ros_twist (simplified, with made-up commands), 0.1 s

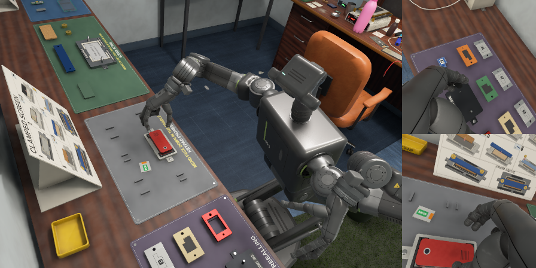R 494 -223 959, 3 27 -96, 100 -9 1, 59, tips 15 10 124, 24 84 126, 6 84 125, -10 40 66, -21 39 60. L 307 323 1105, 68 -38 -63, -11 -90 42, 96, tips 15 12 123, 21 -106 124, 4 -106 125, -13 -107 122, -28 -104 102. Base. Camera 686 521 1746, -31 -61 -73, -94 33 11

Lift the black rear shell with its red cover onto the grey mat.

right_twist: {linear: {x: -0.012, y: 0.021, z: -0.057}, angular: {x: -0.50, y: 0.02, z: 0.51}}
right_gripper: {position: 0.060}
right_thumb: {thumb_x: 0.000, thumb_y: 0.000, thumb_z: 0.000}
right_index: {index_x: 0.000, index_y: 0.000, index_z: 0.000}
right_middle: {middle_x: 0.000, middle_y: 0.000, middle_z: 0.000}
right_ring: {ring_x: 0.000, ring_y: 0.000, ring_z: 0.000}
right_little: {little_x: 0.000, little_y: 0.000, little_z: 0.000}
left_twist: {linear: {x: 0.000, y: 0.000, z: 0.000}, angular: {x: 0.00, y: 0.00, z: 0.00}}
left_gripper: {position: 0.096}
left_thumb: {thumb_x: 0.000, thumb_y: 0.000, thumb_z: 0.000}
left_index: {index_x: 0.000, index_y: 0.000, index_z: 0.000}
left_middle: {middle_x: 0.000, middle_y: 0.000, middle_z: 0.000}
left_ring: {ring_x: 0.000, ring_y: 0.000, ring_z: 0.000}
left_little: {little_x: 0.000, little_y: 0.000, little_z: 0.000}
cmd_vel: {linear: {x: 0.000, y: 0.000}, angular: {z: 0.00}}
